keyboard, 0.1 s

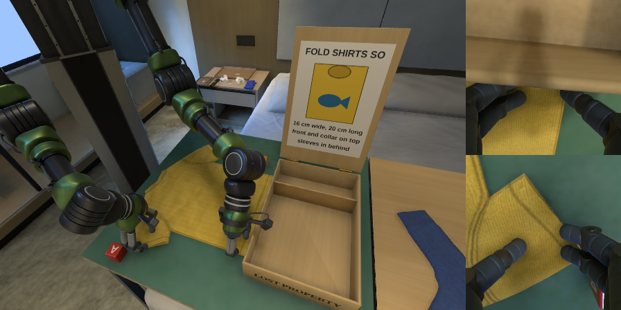R -287 589 340, 0 100 0, -37 0 -93, 32, tips 0 -25 146, 12 24 146, -12 24 146. L -27 590 313, 0 100 0, -36 0 -93, 32, tips 0 25 145, 12 -24 146, -12 -24 146. Base. Camera 607, -5 66 75, 100 7 0

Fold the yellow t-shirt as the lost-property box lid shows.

-
